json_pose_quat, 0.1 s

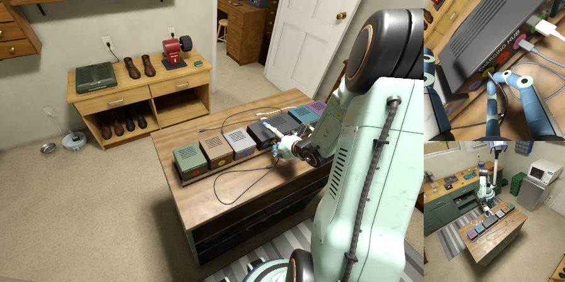R 395 -293 916, 70 -15 -70, -71 -28 -64, 69, tips 0 -106 132, 10 1 143, -11 0 144. Base. Camera 42 176 1527, 60 -28 -75, -43 -90 0
{"arm": {"position": [0.395, -0.293, 0.916], "rotation": [0.171, -0.721, 0.576, -0.346], "gripper": 0.069, "thumb": [0.000, -0.106, 0.132], "index": [0.010, 0.001, 0.143], "middle": [-0.011, 0.000, 0.144]}, "base": [0.000, 0.000, 0.000]}

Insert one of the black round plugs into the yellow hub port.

{"arm": {"position": [0.399, -0.293, 0.918], "rotation": [0.171, -0.721, 0.575, -0.347], "gripper": 0.065, "thumb": [0.000, -0.106, 0.133], "index": [-0.007, -0.004, 0.133], "middle": [0.007, -0.003, 0.135]}}
